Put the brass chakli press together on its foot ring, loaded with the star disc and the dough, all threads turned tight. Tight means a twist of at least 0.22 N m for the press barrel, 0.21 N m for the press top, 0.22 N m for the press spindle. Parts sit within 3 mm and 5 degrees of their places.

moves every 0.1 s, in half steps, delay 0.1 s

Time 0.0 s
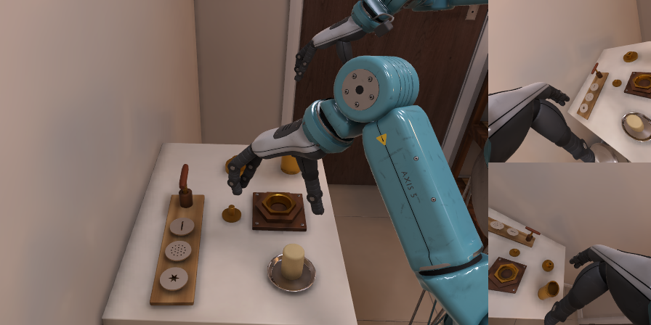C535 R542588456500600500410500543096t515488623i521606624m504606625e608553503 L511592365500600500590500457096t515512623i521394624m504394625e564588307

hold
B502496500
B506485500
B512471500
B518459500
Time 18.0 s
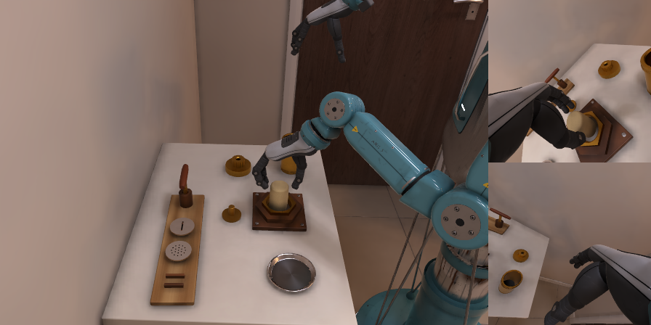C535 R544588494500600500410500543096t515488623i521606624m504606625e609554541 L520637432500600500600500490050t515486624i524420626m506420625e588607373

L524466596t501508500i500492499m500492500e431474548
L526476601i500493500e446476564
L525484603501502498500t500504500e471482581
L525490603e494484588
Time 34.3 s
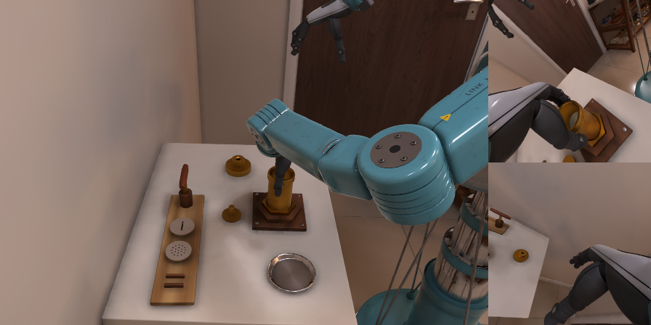C535 R544588494500600500410500543096t515487623i521606624m504606625e610553541 L519636431500600499491499400058t516490624i524417625m506417625e547570349

L504498506503404499500e568572480
L502500501502400501500e579590502
L499502497499392502500
L498502499499384502500
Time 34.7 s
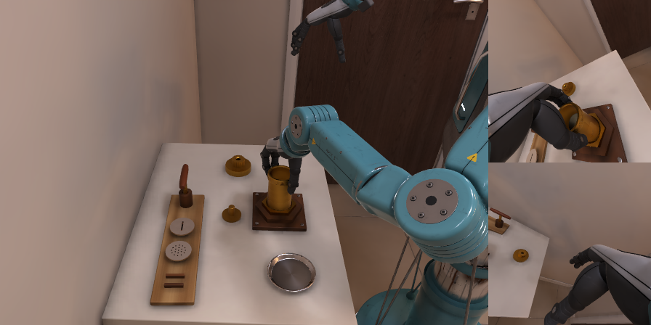C535 R544589494500600500410500543096t515487623i521606624m504606625e610554541 L520636431501600500557500418058t516490624i524417625m506417625e559582344

L499500502499378502500
L500500500499376502500
L500500500500376500500
L502500501498378499500
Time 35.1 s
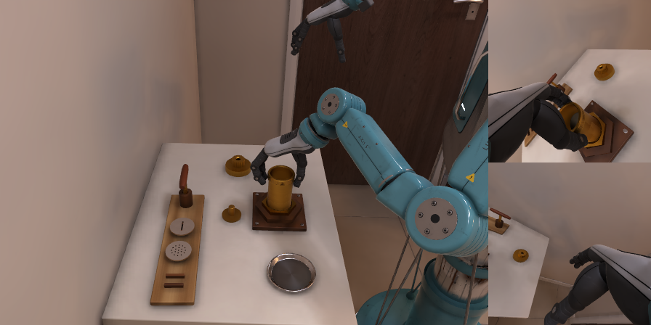C535 R544588494500600500410500543096t515487623i521606624m504606625e610553541 L519636431500600501599500490058t516490624i524417625m506417625e571598358

L503500503498378499500e509516631
L503500503498378499500i500501500m500501500
L500498504498400499500i500507500m500507500e518496626
L504498506496428498500t500499500i500503500m500504500e536496612
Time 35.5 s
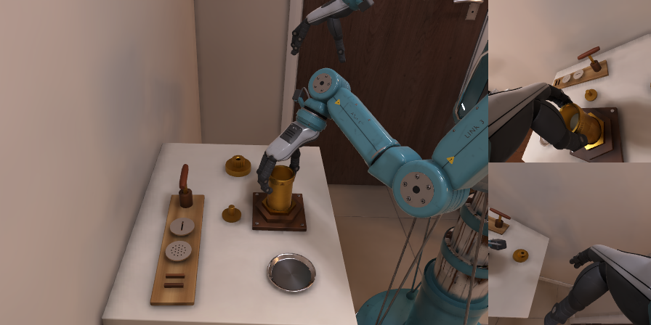C535 R544588494500600500410500543096t515487623i521606624m504606625e610553541 L519636431499600501572499569058t516490624i524417625m506417625e576603384

L505500504496460498500t500490500i500503500e531496573
Lt501480497i499507499m500506498
L502500501t501472495i499512498m500512497
L500500500500500500500t501475495i499512498
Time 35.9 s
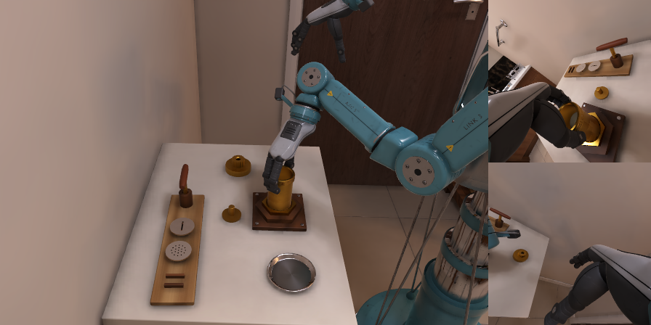C535 R544588494500600500410500543096t515487623i521606624m504606625e610554541 L520636431500600500553500585047t516484624i524422625m506421625e581602399

Lt501474494i499514498m500514497
L500498500500508500500
L500498500500532500500e493508458
L500500500500562500500e490512425
L498500499500592500500
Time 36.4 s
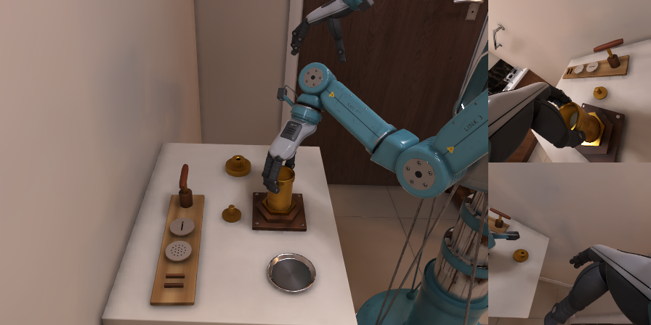C535 R544588494500600500410500543096t515487623i521606624m504606625e610553541 L520636431500600500560500580046t515484624i524423625m507422625e581603396

L500500500500610500500
L500500500500618500500
L500500500501620498500
L500500500501620498500
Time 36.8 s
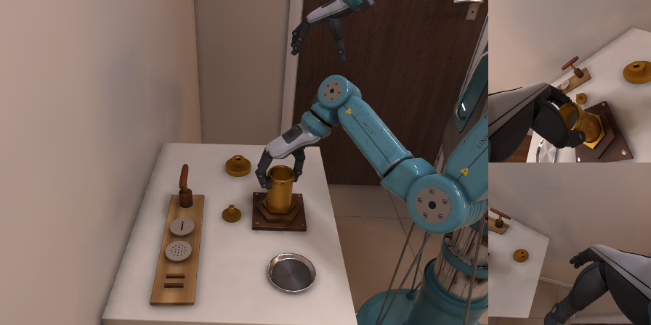C535 R544588494500600500410500543096t515487623i521606624m504606625e610553541 L520636431500600500598500520046t515484624i524424625m507423625e580605374

L500500500500620500500
L500500500501620498500
L500500500501618498500
L500500500503614499500
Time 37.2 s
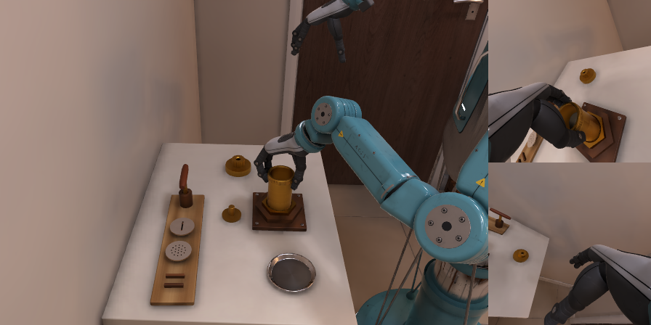C535 R544588494500600500410500543096t515487623i521606624m504606625e610553541 L520636431500600499580499439046t515484624i524423625m507423625e571595351

L498500499503610499500
L500500500501608498500e429438506
L498500499501608498500t502473494i498512498m499512497
L498500499501610498500
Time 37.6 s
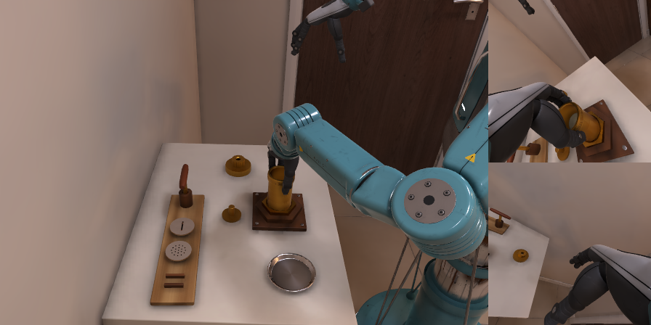C535 R544588494500600500410500543096t515487623i521606624m504606625e610553541 L520636431499600499512499401046t515484624i524424625m507423625e557581346

L498500499501614498500
L497500501498618499500
L499500502498620499500
L499500502500620500500
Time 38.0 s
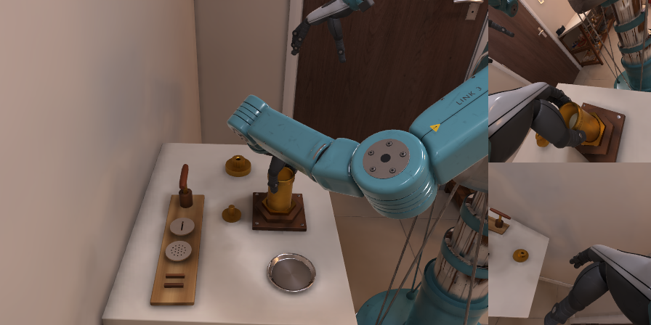C535 R544588494500600500410500543096t515487623i521606624m504606625e610553541 L520636431500600500437500422046t517484624i524423625m506423625e547577361

L499500502500620500500
L499500502497618501500
L499500502497618501500e490466599
L499498502497620501500
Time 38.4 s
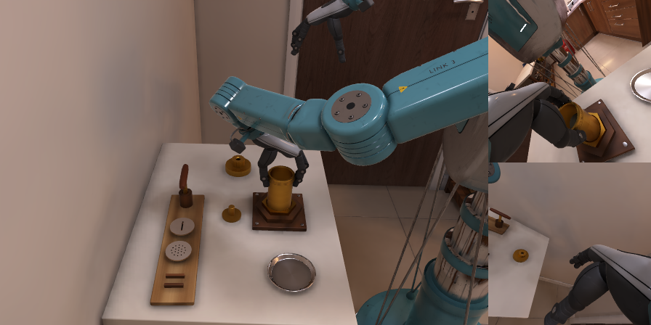C535 R544588494500600500410500543096t515487623i521606624m504606625e610553541 L520637431500600501400500496046t517484624i524423625m506423625e541572384

L499498502497618501500t499477495i499511498m501510497e494468556
L499498502497596501500t500490499i500505500m500504499e491466533
L499498502500568500500t500501500i500499500m499500500
L500500500500530500500t500501500m500499500
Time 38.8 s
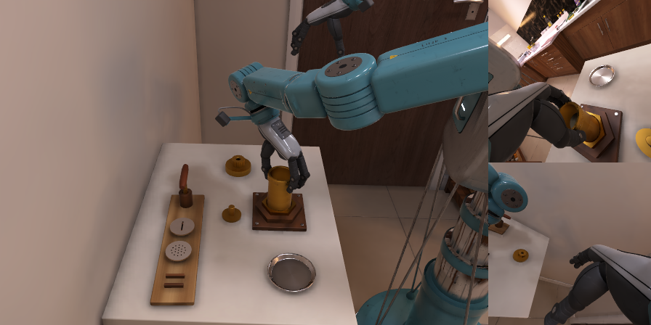C535 R544589494500600500410500543096t515487623i521606624m504606625e610553541 L520636431500600500427500568047t517484624i524422625m506422625e540565396

L500500500499492502500t500502500i500499500m500499500
L500500500499446502500t500502500i500498500m500498500e499500493
L500500500500406500500t500505500i500496500m500496500
L500500500500384500500t499504500i500496500
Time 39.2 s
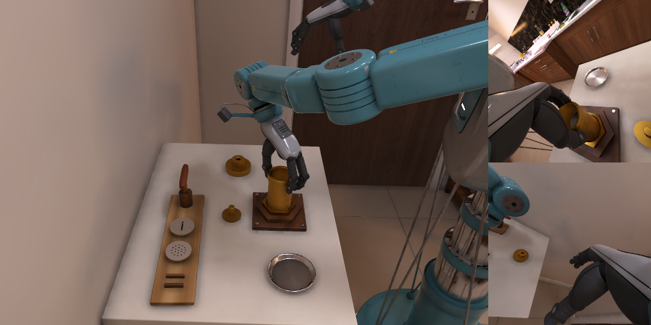C535 R544588494500600500410500543096t515487623i521606624m504606625e610553541 L520636431500600500425500567051t517487624i524420626m505420625e539565396

L501502498500378500500t499502500m501498500
L501500498500378500500t499500500i500499500
L500500500501378498500i500501500
L500500500502380501500t499499500e517518378
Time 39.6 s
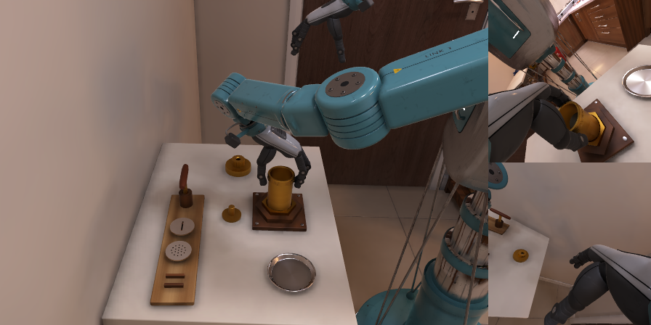C535 R544588494500600500410500543096t515487623i521606624m504606625e610553541 L520637431499600499401499488058t516490624i524416626m506417625e539568382

L498500499502380501500
L501498498502380501500
L501500498502382501500
L502500501502390501500
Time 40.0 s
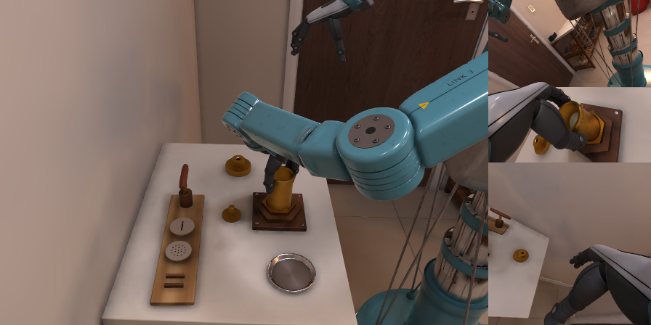C535 R544588494500600500410500543096t515487623i521606624m504606625e610553541 L519637431500600499445499416057t515489624i524417626m506417625e544571358

L504500502502398501500e541512437
L505498504503402499500e558544459
L503498503502400501500e576578483
L502500501502394501500e578586506
